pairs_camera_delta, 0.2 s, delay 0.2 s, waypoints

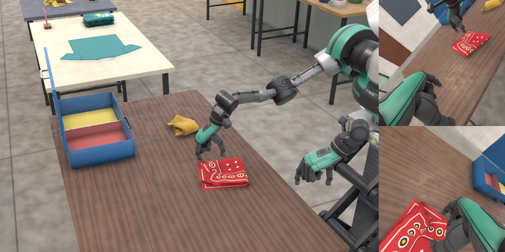R 80 109 1581, 27 82 50, -96 26 10, 41, tips 15 8 124, 15 85 126, 6 44 74, -10 41 66, -21 39 60. L 378 171 1350, 2 86 51, 100 1 -6, 53, tips 15 0 125, 15 -93 126, 7 -43 74, -10 -40 66, -21 -39 60. Base. Camera 960, -2 -87 -50

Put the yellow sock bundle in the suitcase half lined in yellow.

R: position x=-8 y=-46 z=+8 rotation rx=-1.2 ry=-9.1 rz=+9.4 grip=+1 thumb thumb_x=+0 thumb_y=+0 thumb_z=+0 index index_x=+0 index_y=+1 index_z=+1 middle middle_x=+0 middle_y=+0 middle_z=+0 ring ring_x=+0 ring_y=+0 ring_z=+0 little little_x=+0 little_y=+0 little_z=+0 | L: position x=-4 y=-2 z=+5 rotation rx=+0.0 ry=+0.3 rz=+0.1 grip=-1 thumb thumb_x=+0 thumb_y=+0 thumb_z=+0 index index_x=+0 index_y=+0 index_z=+0 middle middle_x=+0 middle_y=+0 middle_z=-1 ring ring_x=+0 ring_y=+0 ring_z=+0 little little_x=+0 little_y=+0 little_z=+0 | base forward=+0 left=+0 turn_left=+0.0
